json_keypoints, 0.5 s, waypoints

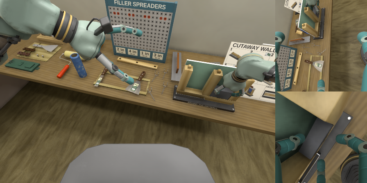R 544 -467 144, 28 -22 -93, -92 23 -33, 67, tips 0 -43 146, 35 20 147, -35 20 146. L 423 38 440, 22 -71 -67, -97 -20 -10, 142, tips 0 82 147, 71 -41 147, -71 -41 147. Base. Head 0 52. Camera 102 -1 690, 62 0 -79, 0 -100 0
{"right": {"points": [510.2, -440.4, 256.1, 583.7, -477.1, 158.5, 504.3, -457.2, 129.7], "thumb": [0.0, -43.0, 146.4], "index": [35.1, 20.4, 146.7], "middle": [-35.1, 20.3, 146.4]}, "left": {"points": [397.1, 122.8, 520.4, 344.1, 21.2, 432.0, 502.0, 53.9, 448.3], "thumb": [0.0, 82.0, 146.6], "index": [71.1, -41.0, 146.5], "middle": [-71.1, -41.0, 146.5]}, "base": [0.0, 0.0, 0.000], "head": [0.000, 0.899]}

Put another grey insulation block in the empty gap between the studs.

{"right": {"points": [483.3, -434.3, 280.7, 560.0, -472.2, 184.4, 472.9, -453.6, 153.7], "thumb": [0.0, -45.6, 146.4], "index": [39.1, 22.4, 146.7], "middle": [-39.1, 22.3, 146.4]}, "left": {"points": [397.2, 122.7, 520.4, 344.3, 21.1, 431.9, 502.2, 53.8, 448.3]}, "base": [-0.1, 0.1, 0.000]}
